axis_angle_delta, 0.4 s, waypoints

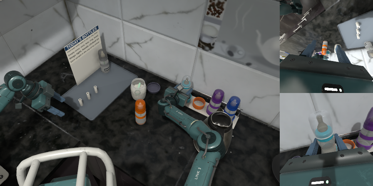R 733 -325 120, 80 -54 -26, -56 -83 1, 52. L 497 220 253, 12 -49 -86, 97 24 0, 66. Base. Camera -40 -153 998, 64 5 -77, 5 -100 -2

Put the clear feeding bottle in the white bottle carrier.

right position: 0.4 -0.2 -0.2; rotation: -0.70 -0.71 -0.06 0.1; gripper: 4.4
left position: 0.0 0.0 0.0
base: 0.0 0.0 0.0
